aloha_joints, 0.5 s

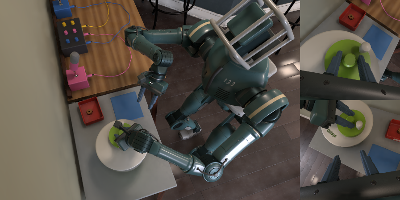R joints 86 32 -59 122 -107 100 57, 434 -61 243, 50 24 -83, 43 -90 -1, 47. L joints 68 13 -43 76 -106 86 -27, 572 -17 168, 16 -62 -77, -97 -24 0, 37. Torso joints 313. Base. Camera 666 362 1121, -25 -42 -87, -87 49 2
[1.180, 0.222, -0.753, 1.330, -1.856, 1.495, -0.478, 0.33, 1.503, 0.559, -1.028, 2.131, -1.875, 1.739, 0.996, 0.42, 0.313, 0.000, 0.000, 0.000]

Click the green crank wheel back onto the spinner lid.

[1.210, 0.220, -0.748, 1.328, -1.842, 1.517, -0.462, 0.43, 1.502, 0.560, -1.028, 2.132, -1.875, 1.738, 0.996, 0.42, 0.313, 0.000, 0.000, 0.000]
